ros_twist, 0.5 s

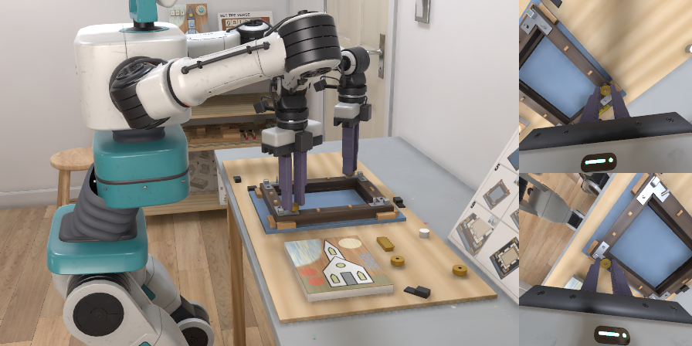R 346 -126 848, 0 0 -100, 89 45 0, 24. L 538 47 849, 0 0 -100, 61 79 0, 24. Base. Camera 18 -1316 1350, 20 92 -33, 98 -22 -3

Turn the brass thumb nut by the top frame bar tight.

right_twist: {linear: {x: 0.000, y: 0.000, z: 0.000}, angular: {x: 0.00, y: 0.00, z: -0.54}}
right_gripper: {position: 0.039}
left_twist: {linear: {x: 0.000, y: 0.000, z: 0.002}, angular: {x: 0.00, y: 0.00, z: -0.06}}
left_gripper: {position: 0.039}
cmd_vel: {linear: {x: 0.000, y: 0.000}, angular: {z: 0.000}}
